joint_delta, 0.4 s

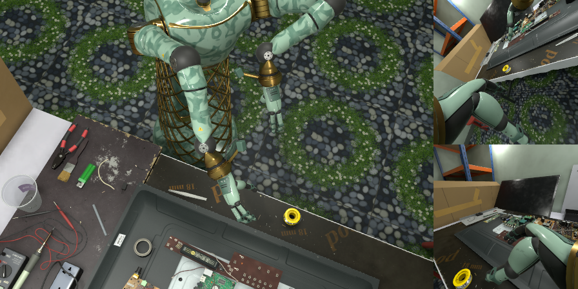R joints 127 -14 -10 79 -50 21 118, 599 -78 144, 38 64 -67, 87 -49 4, 66, tips 13 0 104, 18 78 106, 3 78 105. L joints 132 31 60 133 74 68 -76, 366 82 120, 0 0 -100, -100 0 0, 81, tips 13 10 103, 18 -89 104, 3 -89 105. Torso joints 555. Camera 880 -353 1244, -39 21 -90, 39 92 5

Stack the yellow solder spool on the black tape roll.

R455454571380648409416501t500500500i501501500m500500500
